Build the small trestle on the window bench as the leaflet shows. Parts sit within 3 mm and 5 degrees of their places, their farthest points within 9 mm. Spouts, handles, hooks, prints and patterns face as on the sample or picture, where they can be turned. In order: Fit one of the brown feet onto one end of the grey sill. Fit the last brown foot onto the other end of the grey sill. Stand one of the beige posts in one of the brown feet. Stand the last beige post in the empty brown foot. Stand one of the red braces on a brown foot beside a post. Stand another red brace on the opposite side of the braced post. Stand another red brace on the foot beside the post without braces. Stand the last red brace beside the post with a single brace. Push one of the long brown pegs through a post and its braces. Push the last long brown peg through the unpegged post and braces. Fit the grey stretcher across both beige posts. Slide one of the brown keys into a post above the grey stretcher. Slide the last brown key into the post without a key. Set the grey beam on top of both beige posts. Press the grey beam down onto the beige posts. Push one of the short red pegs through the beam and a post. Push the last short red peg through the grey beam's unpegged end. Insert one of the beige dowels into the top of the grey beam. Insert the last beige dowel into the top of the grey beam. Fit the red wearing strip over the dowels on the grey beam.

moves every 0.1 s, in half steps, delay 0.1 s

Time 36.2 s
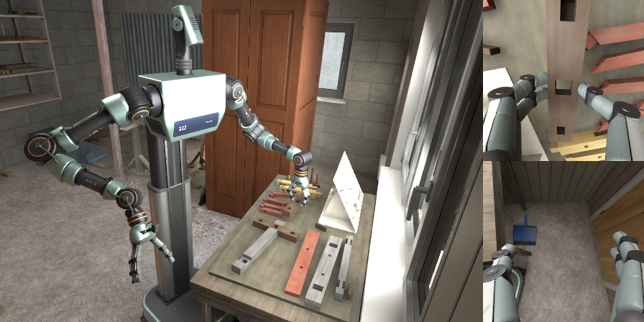C523 R435678443539580455448478417126t500425646i512574647m488574647e342599488 L576703590500600501425499566036t500527645i512474647m488474647e520632643

L471492458500534500500
L472490455500534500500
L473492457500534500500
L475492461500532500500
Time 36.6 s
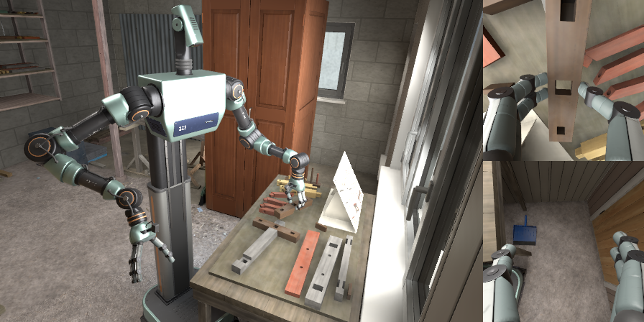C523 R435678443539580455448478417126t500425646i512574647m488574647e342599488 L571701580500600501445500583036t500527645i512474647m488474647e515638635

L480494469500524500500
L487494479500516500500
L492496491500510500500
hold
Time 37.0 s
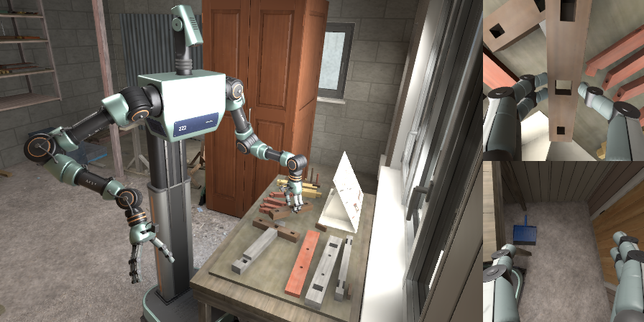C523 R435678443539580455448478417126t500425646i512574647m488574647e342599488 L567700574500600501459499591036t500527645i512474647m488474647e512641630

hold
hold
hold
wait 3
L502498504 B499497496
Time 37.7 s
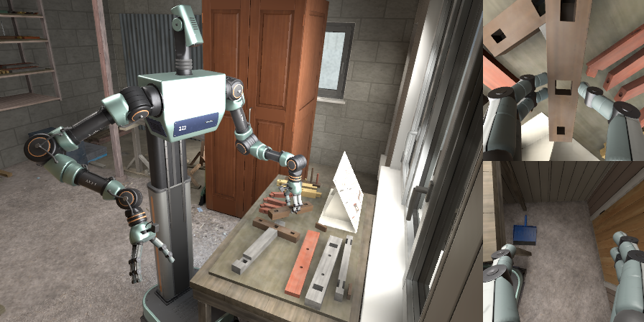C523 R435678443539580455448478417126t500425646i512574647m488574647e342599488 L567700574500600501460499592036t500527645i512474647m488474647e512641630

B497491483
B493481466
B489473451
B487466441
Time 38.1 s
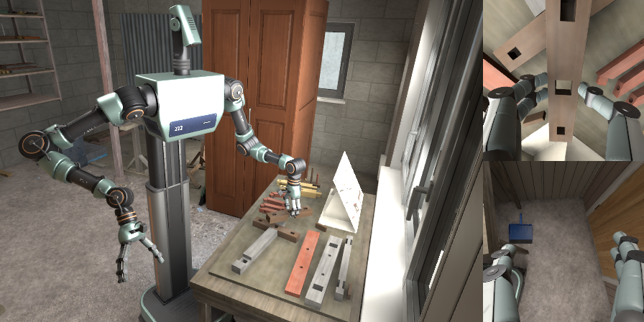C523 R417678441534580451441478423126t500425646i512574647m488574647e327599493 L561701559499600501468499595036t500527645i512474647m488474647e510640621

L489492497 B485463434
B485463434
B487467441
L505500506 B490473449
